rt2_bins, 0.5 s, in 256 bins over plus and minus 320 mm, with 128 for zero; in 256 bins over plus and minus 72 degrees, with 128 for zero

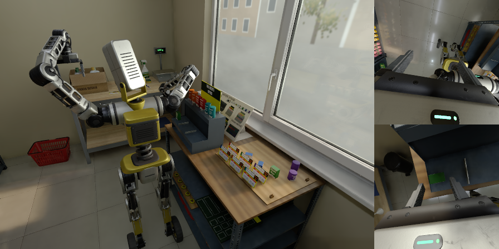R 401 -381 205, -2 -46 -89, -100 3 0, 62. L 271 298 584, 0 0 -100, 0 -100 0, 110. Base. Camera -1031 172 874, 80 -37 -48, -42 -91 0

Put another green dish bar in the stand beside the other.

0 128 128 130 128 128 128 111 128 128 128 128 128 128 0 127 128 128
